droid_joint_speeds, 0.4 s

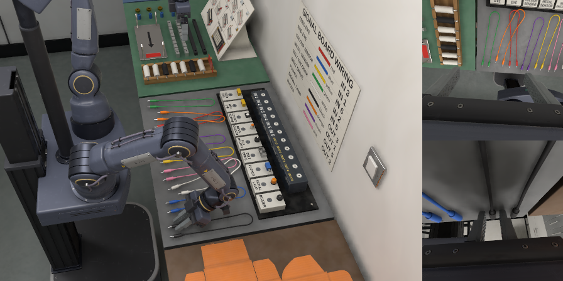R joints 8 52 -11 98 -21 72 2, 312 -297 16, -71 -2 -71, 4 -100 0, 22. L joints -4 10 1 77 -20 95 4, 429 292 387, 0 0 -100, 0 -100 0, 110. Torso joints 521. Base. Camera 213 -1123 1328, 16 66 -73, 98 -21 3

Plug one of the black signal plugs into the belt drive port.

[0.00, 0.00, 0.00, 0.00, 0.00, 0.00, 0.00, 1.00, 0.00, 0.00, 0.00, 0.00, 0.00, 0.00, 0.00, 0.00, 0.000, 0.000, 0.000, 0.000]
